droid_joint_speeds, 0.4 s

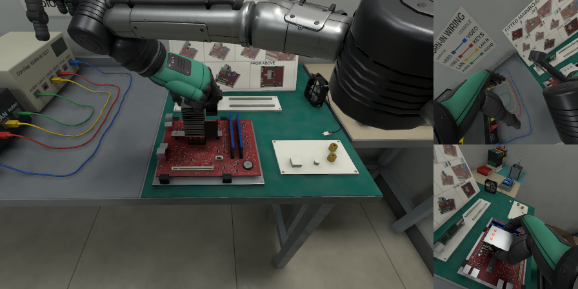R joints 117 -7 -100 65 76 -115 161, 577 36 137, 34 0 -94, 0 -100 0, 41, tips 15 18 125, 25 73 126, 7 73 125, -10 43 56, -22 42 51. L joints 109 52 -59 98 72 -98 40, 572 233 297, 0 0 -100, -100 0 0, 96, tips 15 12 123, 21 -106 124, 4 -106 125, -12 -107 122, -28 -104 102. Torso joints 161. Base. Camera 191 -2 401, 70 -2 -72, -2 -100 1

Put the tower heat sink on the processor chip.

[0.06, 0.00, 0.03, -0.02, 0.03, -0.04, -0.04, 0.39, 0.000, -0.026, 0.000, -0.001, 0.028, 0.000, 0.000, 0.030, 0.001, 0.001, -0.002, 0.011, 0.000, -0.003, 0.007, -0.01, 0.00, 0.00, 0.01, 0.00, 0.00, 0.00, 0.00, 0.000, 0.000, 0.000, 0.000, 0.000, 0.000, 0.000, 0.000, 0.000, 0.000, 0.000, 0.000, 0.000, 0.000, 0.000, 0.002, 0.000, 0.000, 0.000]
